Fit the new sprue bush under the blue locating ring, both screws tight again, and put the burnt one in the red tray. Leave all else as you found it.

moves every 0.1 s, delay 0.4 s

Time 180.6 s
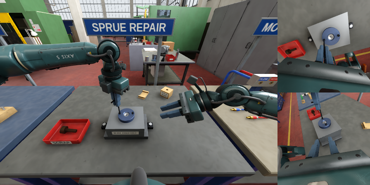C535 R523569315418554519523500597030e630541262 L477569326499600499574500432005e408519298 E500534

L501501503500554500500
L501501503500554500500
L502501503499554500500
L502501502499554500500e499505501
L502501502499554499500
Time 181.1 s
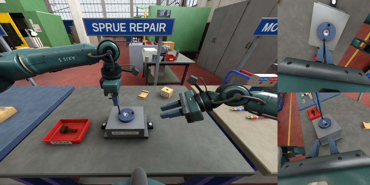C535 R523569315418554519523500597030e630541262 L476569327498600500495500400005e408522299 E500534

L503501501500554499500
L503501501499554500500
L504501500500554501500
L503501500499554500500
L503501499499554500500
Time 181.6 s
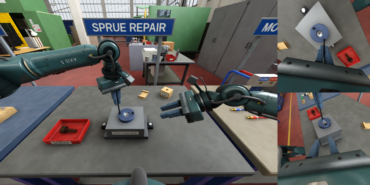C535 R523569315418554519523500597030e630541262 L477569329499600502415500447005e408525300 E500534

L503501499499551500500e501503501
L502501499500533500500
L501501499500513500500
hold
L500501500
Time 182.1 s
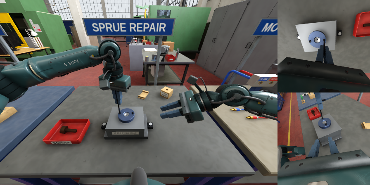C535 R523569315418554519523500597030e630541262 L479569329501600501412500548005e410529302 E500534

L500500500
L500496500499496500500
L500493500500490500500
L499493500500473500500
L497496501500454500500
L496498501500445499500
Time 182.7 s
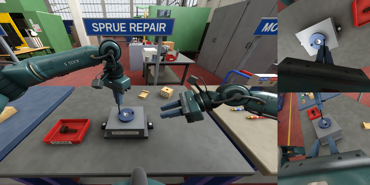C535 R523568315418554519523500597030e630541262 L479569328501600501418500558005e410529302 E500534

L496498500501443499500
L497498499500442500500e499490497
L497498499500442500500
L497497498500443500500
L497498497500443499500
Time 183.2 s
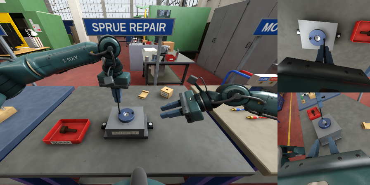C535 R523568315418554519523500597030e630541262 L478566329500600501400500504005e410526301 E500534

L498498497500443499500e498490496
L499499497500442500500
L500498497500442500500
L501499496500442500500
L501500497501443500500e501489496
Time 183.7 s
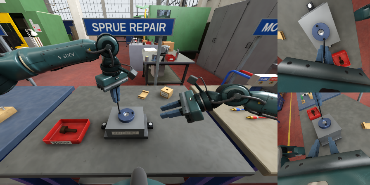C535 R523568315418554519523500597030e630541262 L476565328499600501454500411005e408521299 E500534

L502500497501443500500
L503500498500443500500
L503500498500442499500
L503500499500443500500
L503500499500442500500e503487496
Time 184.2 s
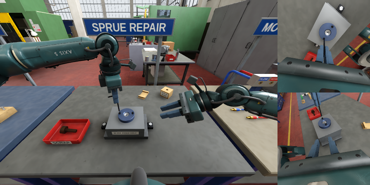C535 R523569315418554519523500597030e630541262 L476565326498600500553501415005e408516297 E500534

L504500500500442500500
L503499500501443500500
L503500501501443500500
L503500502500443499500
L502500503500442499500e505487495
